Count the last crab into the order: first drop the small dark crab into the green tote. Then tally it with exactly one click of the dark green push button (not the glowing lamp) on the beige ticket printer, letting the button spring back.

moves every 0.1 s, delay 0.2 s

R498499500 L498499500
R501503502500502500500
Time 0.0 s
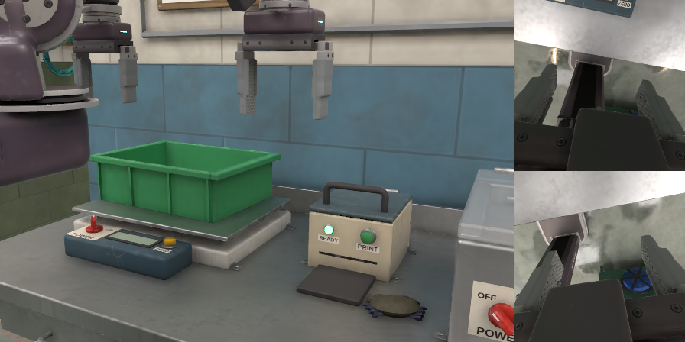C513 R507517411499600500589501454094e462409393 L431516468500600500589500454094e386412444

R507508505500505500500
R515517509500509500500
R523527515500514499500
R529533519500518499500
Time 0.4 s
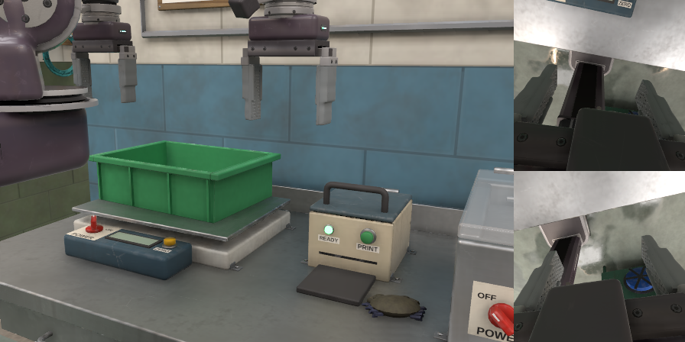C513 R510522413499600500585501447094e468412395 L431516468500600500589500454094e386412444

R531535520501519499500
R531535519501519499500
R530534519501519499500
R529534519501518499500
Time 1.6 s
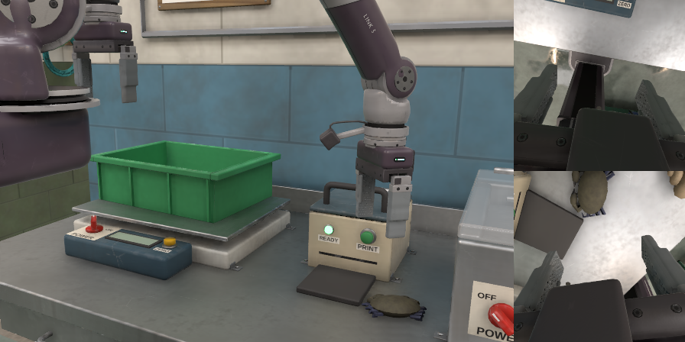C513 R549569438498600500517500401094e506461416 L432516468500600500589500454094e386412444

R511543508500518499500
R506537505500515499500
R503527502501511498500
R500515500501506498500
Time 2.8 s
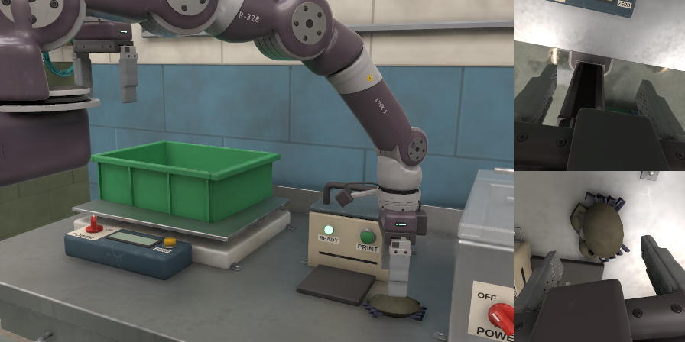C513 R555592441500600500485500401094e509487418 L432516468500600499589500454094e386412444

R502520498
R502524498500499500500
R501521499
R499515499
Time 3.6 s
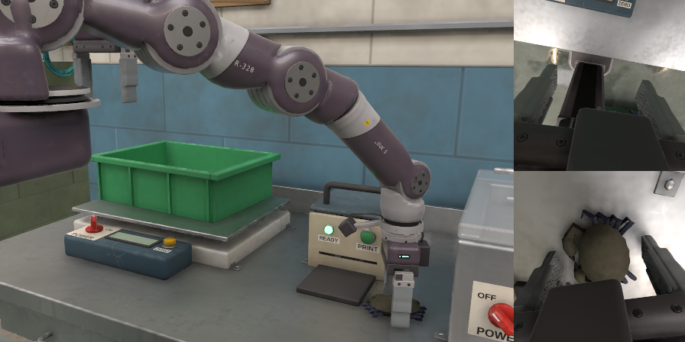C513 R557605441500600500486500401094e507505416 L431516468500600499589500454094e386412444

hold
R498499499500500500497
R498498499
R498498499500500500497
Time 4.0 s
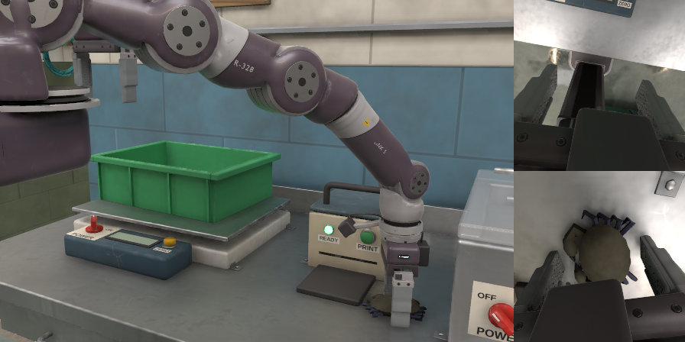C513 R557605441500600500486500401088e507505416 L432516468500600499589500454094e386412444

hold
R498498500500500500497
hold
R499499499500500500497
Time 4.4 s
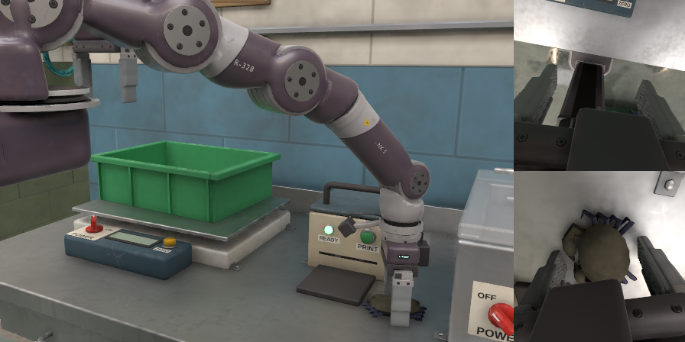C513 R557605441500600500486500401082e507505416 L431516468500600499589500454094e386412444

R499499499
R498498499500500500497
hold
R499498500501500499497
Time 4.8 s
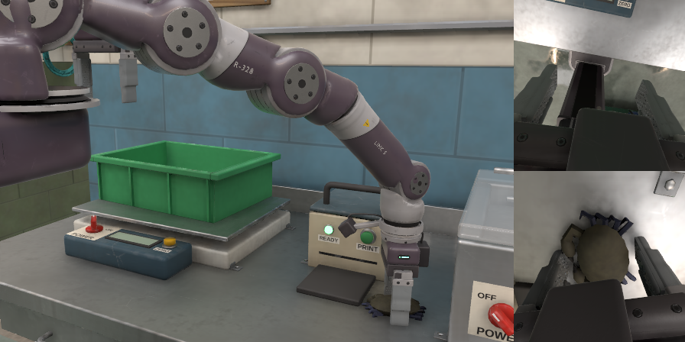C513 R557605441500600500486500401076e507505416 L432516468500600499589500454094e386412444

hold
R498499499500500500500
R498499499500500500497
hold
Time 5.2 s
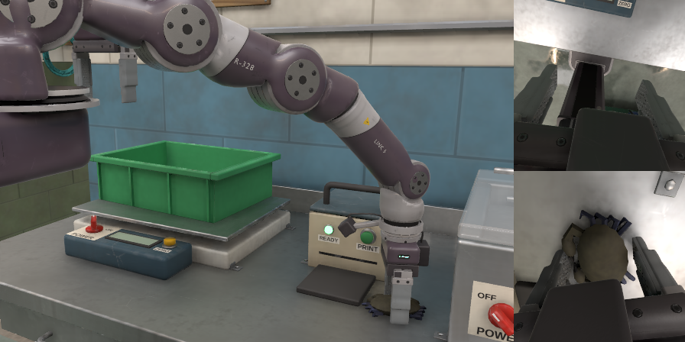C513 R557605441500600500486500401074e507504416 L431516468500600499589500454094e386412444

hold
R498490499 L492500502
R498480500500500500497 L485500506
R498464502500500499500 L478499510
R495452503501500498500 L474499511
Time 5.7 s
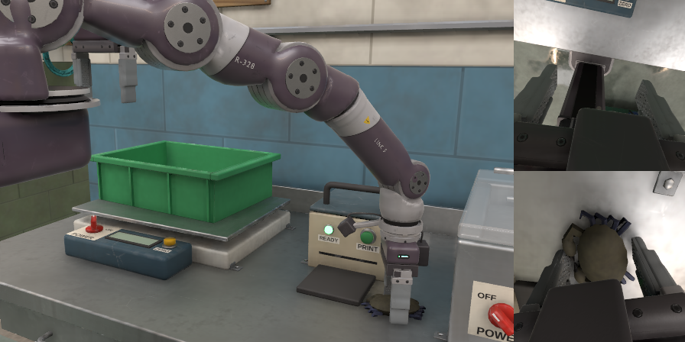C513 R557603441500600500486500401073e508499417 L430517468500600499589500454094e384412444

R492445508502500497500 L475499510
R487446513502500497500 L481499507
R483450519502500498500 L490499504
R480453523502501498500
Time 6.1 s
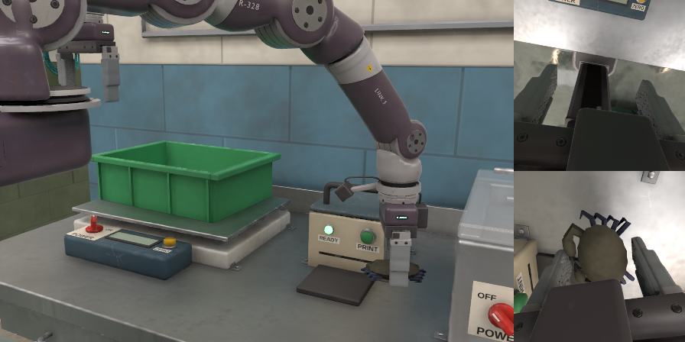C513 R555583443504600502486503401072e507473419 L420516473500600499589499454094e379410445

R478456527502501497500
R475457529503500497500
R473460532504500497500
R471464534504500497500
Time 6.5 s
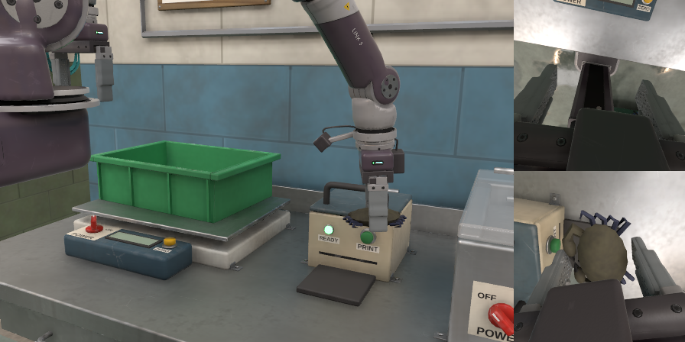C513 R547564454509599505485507401072e498454424 L419516474500600499589500454094e379410445

R469468537505500497500
R467473539506500497500
R466479541507500497500
R465484543507500498500
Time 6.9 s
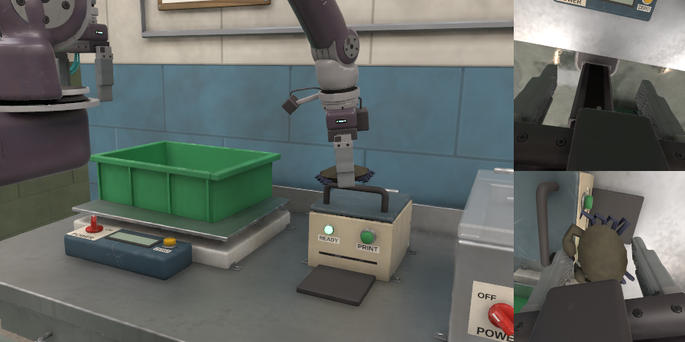C513 R535549469514598512486514402072e487443429 L419516474500600500589500454094e379410445

R464490544507500499500
R464494544508500499500
R463496544508499499500
R463497545508499499500
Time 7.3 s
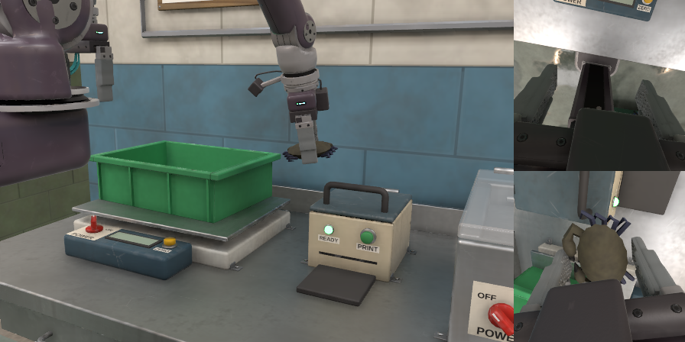C513 R520544487518596522486524404072e477441435 L419516474500600500589500454094e379410445

R462498545509499500500
R462498544509499501500
R462497544508499501500
R462497545508498501500
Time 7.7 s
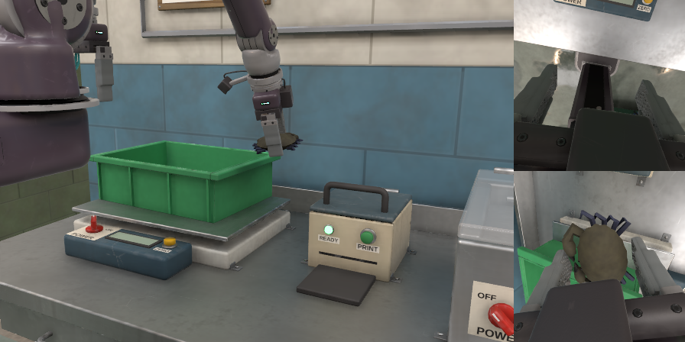C513 R505544507518593533487535407072e469443443 L419516474500600500589500454094e379410445

R463497545508498502500
R463498544508498502500
R462500544508498502500
R463505542508498502500
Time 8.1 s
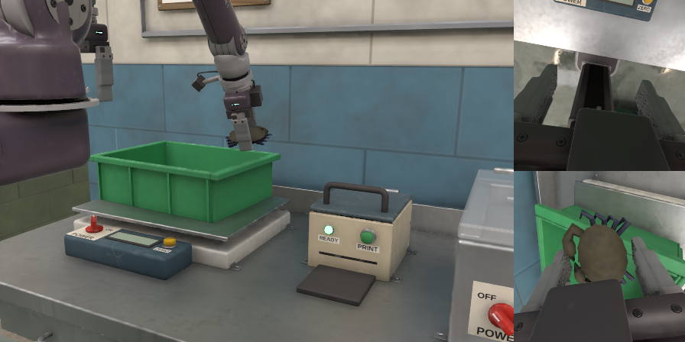C513 R489543526516589543488544411072e461449450 L419516474500600500589500454094e379410445

R467518538507498502500
R473531531506498501500
R483543519504498501500
R491549510
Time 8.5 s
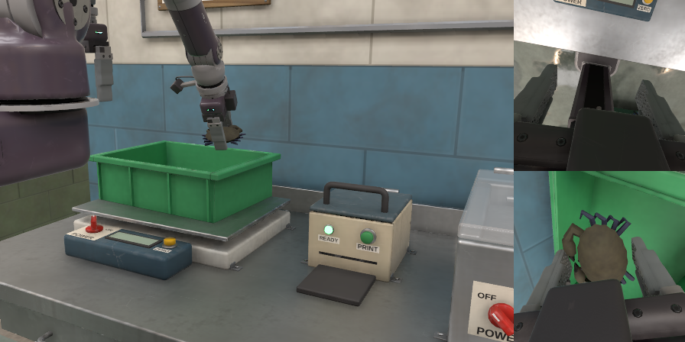C513 R475549543512585551489552415072e454463458 L419516474500600500589500454094e379410445

R497545503
R499538500
R499527499
R499519499501500500522
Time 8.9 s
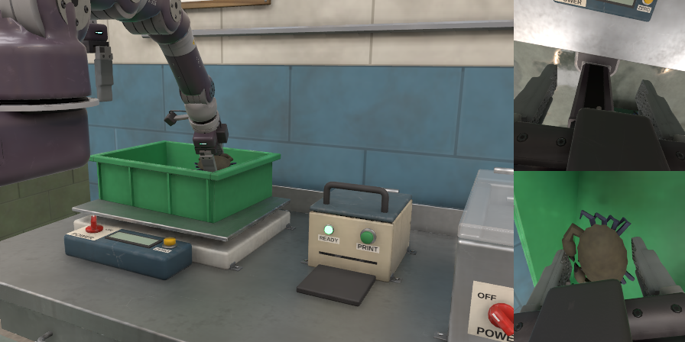C513 R472569547511584553489554416072e454482461 L419516474500600500589500454094e379410445

R499510499
hold
hold
hold
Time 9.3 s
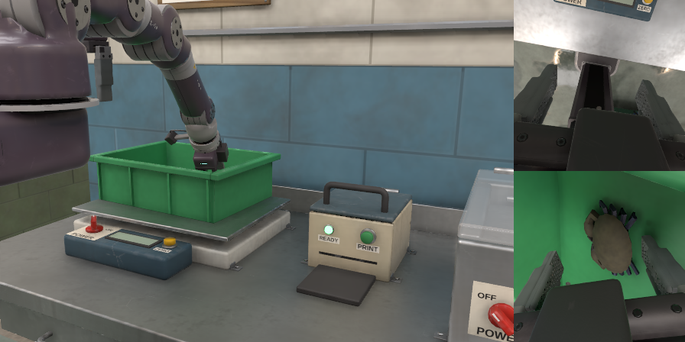C513 R472576547511584554489555417094e454487460 L419516474500600500589500454094e379410445

hold
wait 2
R499498498 L499499498
hold
L499499498
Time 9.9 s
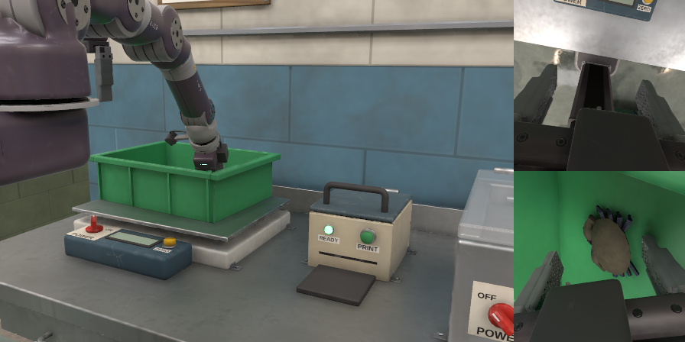C513 R472576547511584554489555417094e454487460 L419516474500600499589500454094e379410445

hold
hold
R500490499
R500479498500499501500
R499464498500496500500
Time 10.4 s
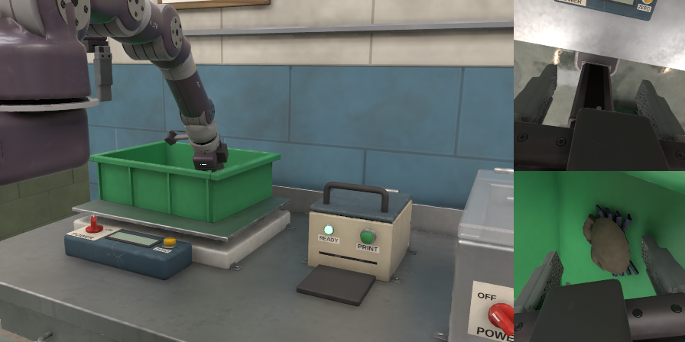C513 R471576547511584553489554417094e454485460 L419516474500600500589500454094e379410445

R499453498500493498460
R501446496500490496460
R504445492500488495460
R513452482499486493460e509453486 Le501501500
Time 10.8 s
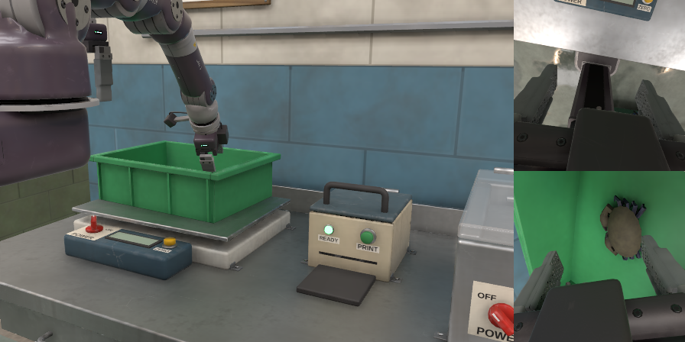C513 R471560547508583555497555417077e455468458 L419516474500600499589500454094e379410445

R522460472500486491460
R529474464500487490477
R533486459500488490500
R536495456500490490500
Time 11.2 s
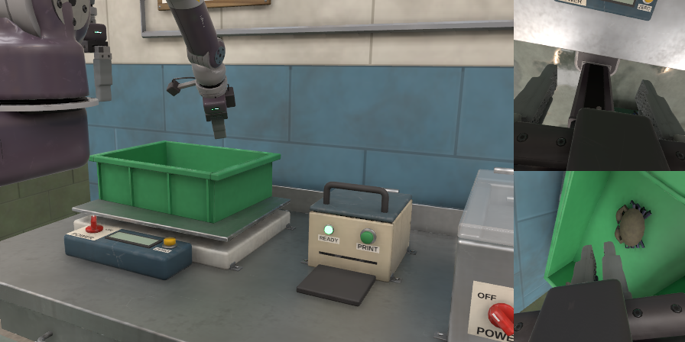C513 R478541539507582557520555419000e459449450 L419516474500600499589500454094e379410445

R537499455501491489500
R537501455500491489500
R536502455500492489500
R536505456500492488500
